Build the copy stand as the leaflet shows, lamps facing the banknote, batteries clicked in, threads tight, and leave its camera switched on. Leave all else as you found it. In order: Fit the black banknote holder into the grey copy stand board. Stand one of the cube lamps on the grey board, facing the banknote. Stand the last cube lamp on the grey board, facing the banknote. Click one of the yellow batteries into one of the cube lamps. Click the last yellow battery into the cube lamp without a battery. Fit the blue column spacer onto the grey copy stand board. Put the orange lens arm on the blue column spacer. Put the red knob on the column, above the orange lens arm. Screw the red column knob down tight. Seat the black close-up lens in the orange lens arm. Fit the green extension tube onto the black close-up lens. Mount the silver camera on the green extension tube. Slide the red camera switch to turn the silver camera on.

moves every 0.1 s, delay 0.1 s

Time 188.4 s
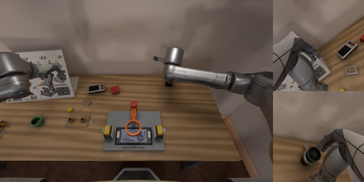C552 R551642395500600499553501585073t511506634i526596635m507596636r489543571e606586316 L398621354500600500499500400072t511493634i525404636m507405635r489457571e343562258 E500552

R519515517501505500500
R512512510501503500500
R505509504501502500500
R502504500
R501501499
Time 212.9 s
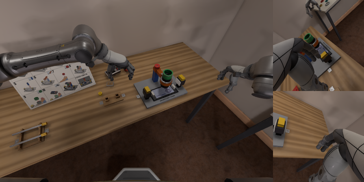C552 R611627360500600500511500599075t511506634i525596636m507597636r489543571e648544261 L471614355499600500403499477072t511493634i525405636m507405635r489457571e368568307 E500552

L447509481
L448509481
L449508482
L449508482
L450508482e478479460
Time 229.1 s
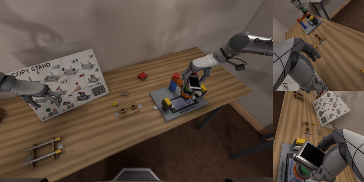C552 R568620359500600499402501522052t513517634i526584635m507585635r489547560e639543287 L392627327500600500403500477072t511493634i525405636m507405635r489457571e343537251 E500552

R502500499500536499500t502539489
R501500498500539500500t502539489
R500500498501539501500t502539489e507513486
R500499498501534501500t502539489
R500499498501529500500t502539489
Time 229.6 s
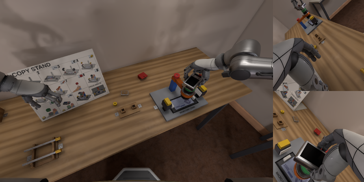C552 R568620359500600499437501578052t513517634i526585635m507585635r489547560e643545279 L392627328500600500403500477072t511493634i525405636m507405635r489457571e343537252 E500552

R500499499501524500500t501539489
R501499499501518500500t501539489
R501499499500513500500t501539489
R501499499500510500500t501539489
R501499499500508500500t501539489
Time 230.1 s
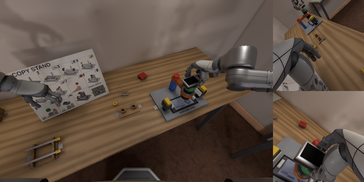C552 R568620359500600499464501593052t513517634i526584635m508585636r489547560e644550279 L392627327500600500403500477072t511493634i525405636m507405635r489457571e343537251 E500552

R500499498500508500500t501539489
R500499498500507500500t501539489
R501499499500497500500t502539488m498480494
R501499499500496500500t502539488
Rt502539489
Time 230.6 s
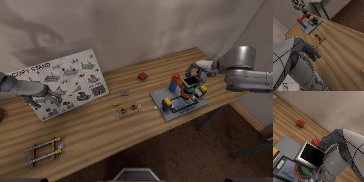C552 R568620359500600499465501594052t513517634i526584635m508585636r489547560e644550279 L392627327500600500403500477072t511493634i525405636m507405635r489457571e343537251 E500552

Rt502539489
Rt502539489
R501499499500502500500t502539489
R501498499500506500500t502539489
R501498499500508500500t502539489
R501498499501509500500t502539489i498482497
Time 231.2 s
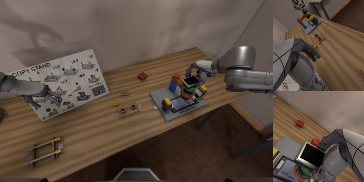C552 R568620359500600499469501595052t513517634i526584635m509585636r489547560e643551279 L392627328500600500403500477072t511493634i525405636m507405635r489457571e343537251 E500552

R501498499501509500500t502539489
R501499499500507500500t502539488m497479494
Rt502539488
R501498499500504500500t502539488
Rt502539488
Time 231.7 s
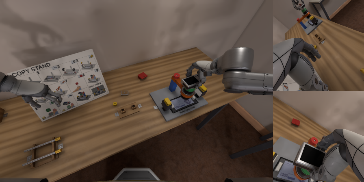C552 R568620359499600500476500597052t513516634i527583635m510586636r489547560e643552279 L392627327500600500403500477072t511493634i525405636m507405635r489457571e343537251 E500552

R501499499500504500500t503539489
Rt503540489
Rt503540489
R501499499500501500500t501521497i498491499m498489498
Rt500500499i500499500m500499500
Rt500499500i500501500m500501500
hold
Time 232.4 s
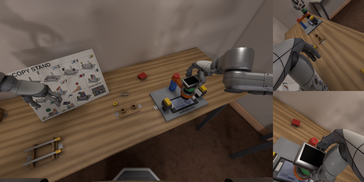C552 R568620359499600500476500597055t513514634i528584635m510587636r489547560e643552279 L392627327500600500403500477072t511493634i525405636m507405635r489457571e343537251 E500552

R502499499499500499500t500501500i500501500m500501500
R504497501497498499500t500500499i500501500
R508495503495496499500t499496500i500505500m500504500
R511493504494495498500t499492500i499508500m498508499r500498505
R512492505493494497500i499508500m498508499
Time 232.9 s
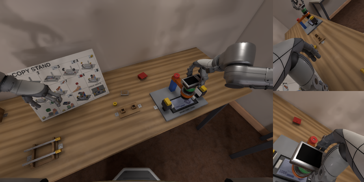C552 R571618360502600493471507596065t512510634i527590635m509592636r489546561e643548280 L392627328500600500403500477072t511493634i525405636m507405635r489457571e343537252 E500552

R511491506493493497500t499497500i499504500m498504500r500499506
R510492506494493498500i499501500m499499500r500499506
R508493504495495498500t500501500r500499505
R505495502497497498500t501505500i499497500m499497500r500499504
R502498501498499499500t500502500i500499500m499500500
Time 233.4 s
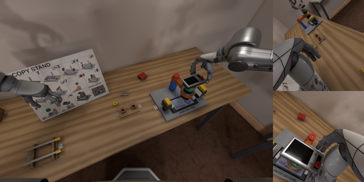C552 R576615363507598483462518591069t512508634i526593635m507594635r489544570e641544283 L392627327500600500403500477072t511493634i525405636m507405635r489457571e343537251 E500552

R501499501498500499500t501511500i499495500m500495500r500500499
R500500501t500501500i500499500m500499500r500499500
R500500501499500499500t501503500i500496500m500496500
R500500501t500503500i500495500m500495500r500500501
R500499501499500500500i500495500m500491500
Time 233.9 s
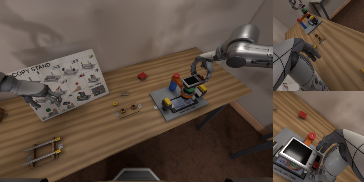C552 R576615364508598481462521590058t513514634i525588635m507589635r489543571e640544285 L392627327500600500403500477072t511493634i525405636m507405635r489457571e343537251 E500552

R500499501499500500500t501504500i500495500m500495500
R500499501498500499500t501504500i500495500m500495500
R500499501497500499500i500495500m500495500
R499499502497500499500t501503500i500495500m500495500
R499500502497500499500t500499500i500495500m500495500
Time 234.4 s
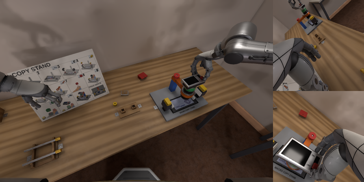C552 R575615365510597476463525589045t513519634i525580636m507580636r489544571e639544288 L392627327500600500403500477072t511493634i525405636m507405635r489457571e343537251 E500552

R499500502497500498500i500495500m500501500
R499499502497500498500t501513498i500495499m500495498r500500499
R500499502t503529494i499490498m500488496r500500497
R500499500499500500500t504541488i498484496m499482494
R500499499t504538488i498484495r500500497
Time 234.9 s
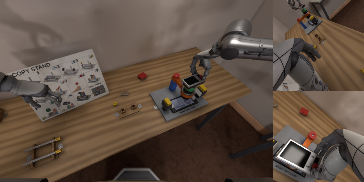C552 R575615366511595472463530588025t516533632i525574635m507574634r489544569e637544291 L392627327500600500403500477072t511493634i525405636m507405635r489457571e343537251 E500552

Rt501526491i498480494m499481494r500500497
Rt500523492i498481494m500482494r500500497
Rt500512496i499491498m500491497r500500499
R500499498500499499500t500501499i500502500m500501499r500500502
Rm499502500
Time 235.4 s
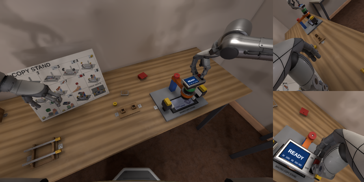C552 R575615366512595473463530588025t515531633i525572635m507573634r489544566e637544291 L392627327500600500403500477072t511493634i525405636m507405635r489457571e343537251 E500552

R501499498t500501499i500502500m500502500
R501497498i500501500m500501500
R500494499t500499500i500501500m500501500
R502489499t499495501i500505500m500505500
R505483500t498492501i500506500m500506500r500500502
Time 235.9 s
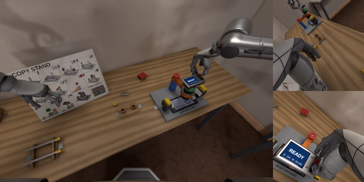C552 R575613366513595472463530588031t515530632i525577635m507577634r489544568e637543291 L392627327500600500403500477072t511493634i525405636m507405635r489457571e343537251 E500552

R512478501502500501500t498492501e503486492
R520475503504500502500t499494501m500502501r500500502
R529475504505500503500t499496501m500501501r500500502
R538477505506500503500
R543479506508501503500
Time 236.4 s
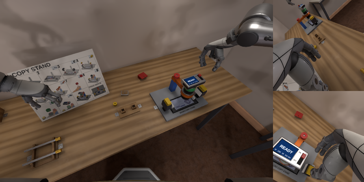C552 R587601369509597479461522589046t514520634i526582635m507582635r489544571e641536282 L392627327500600500403500477072t511493634i525405636m507405635r489457571e343537251 E500552

R545479507509501503500t500499500
R545480507508500503500
R545480507508500503500
R541482507508500503500
R535484505507500503500
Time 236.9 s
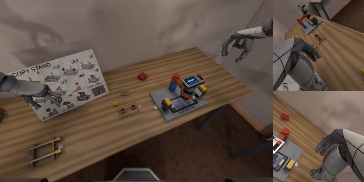C552 R611591374503600495461506592046t513519634i526582635m507582635r489544571e645532269 L392627328500600500403500477072t511493634i525405636m507405635r489457571e343537252 E500552

R527488503505500502500
R518492502503501501500
R509495501
R504497500501500500500
hold
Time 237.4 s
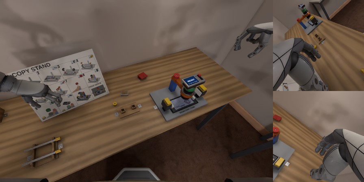C552 R619587376500600500461500592046t513519634i526582635m507582635r489544571e645531266 L392627328500600500403500477072t511493634i525405636m507405635r489457571e343537252 E500552

hold
hold
hold
hold
hold
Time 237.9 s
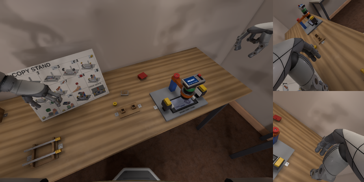C552 R619587376500600500461500592046t513519634i526582635m507582635r489544571e645531266 L392627328500600500403500477072t511493634i525405636m507405635r489457571e343537252 E500552

hold
hold
hold
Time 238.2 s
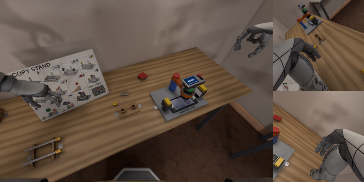C552 R619587376501600500461500592046t513519634i526582635m507582635r489544571e645531266 L392627328500600500403500477072t511493634i525405636m507405635r489457571e343537252 E500552

hold
hold
hold
hold
hold
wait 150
done
